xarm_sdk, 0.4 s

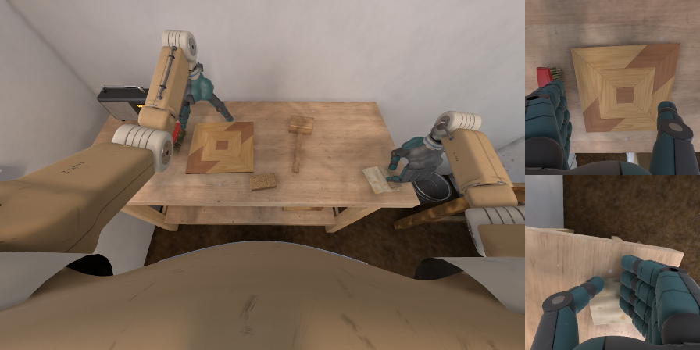R 462 -578 916, -4 -1 -100, -99 -14 4, 28, tips 0 -29 180, 43 25 183, 14 25 183, -14 25 183, -43 25 183. L 653 241 1036, 0 0 -100, 0 -100 0, 156, tips 0 97 180, 43 -93 183, 14 -93 183, -14 -93 183, -43 -93 183. Camera 86 -3 1570, 47 1 -88, 1 -100 0
right.set_servo_cartesian([461.9, -578.2, 915.8, 177.8, -0.1, -82.0])
right.set_gripper_position(151)
right.move_thumb(0.0, -28.8, 180.4)
right.move_index(42.7, 24.8, 183.1)
right.move_middle(14.2, 24.8, 183.1)
right.move_ring(-14.2, 24.8, 183.1)
right.move_little(-42.7, 24.8, 183.1)
left.set_servo_cartesian([653.1, 241.3, 1036.5, -179.9, 0.1, 0.0])
left.set_gripper_position(850)
left.move_thumb(0.0, 96.6, 180.2)
left.move_index(42.7, -93.4, 183.4)
left.move_middle(14.2, -93.4, 183.4)
left.move_ring(-14.2, -93.4, 183.4)
left.move_little(-42.7, -93.4, 183.4)

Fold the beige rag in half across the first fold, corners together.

right.set_servo_cartesian([461.4, -582.0, 910.2, 177.8, -0.1, -82.0])
right.set_gripper_position(153)
right.move_thumb(0.0, -28.5, 180.4)
right.move_index(42.7, 25.2, 183.2)
right.move_middle(14.2, 25.2, 183.2)
right.move_ring(-14.2, 25.2, 183.2)
right.move_little(-42.7, 25.2, 183.2)
left.set_servo_cartesian([653.0, 241.2, 1036.6, -179.9, 0.2, 0.0])
